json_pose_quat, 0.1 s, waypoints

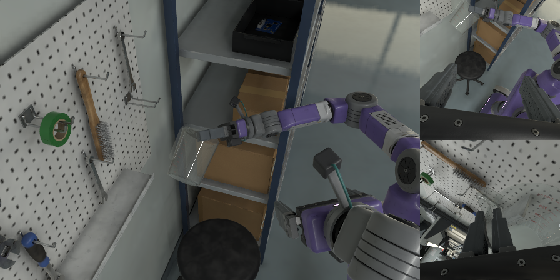R 616 -164 1154, 75 64 13, 52 -46 -72, 12. L 306 203 1435, 30 -69 -65, -87 -47 10, 94. Camera 350 581 1912, 22 -68 -70, -95 -31 0
{"right": {"position": [0.616, -0.164, 1.154], "rotation": [0.516, -0.658, 0.033, -0.547], "gripper": 0.012}, "left": {"position": [0.306, 0.203, 1.435], "rotation": [0.250, 0.791, -0.447, 0.333], "gripper": 0.094}}

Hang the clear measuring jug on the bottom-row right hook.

{"right": {"position": [0.622, -0.173, 1.201], "rotation": [0.552, -0.621, 0.086, -0.549], "gripper": 0.000}, "left": {"position": [0.306, 0.202, 1.436]}}
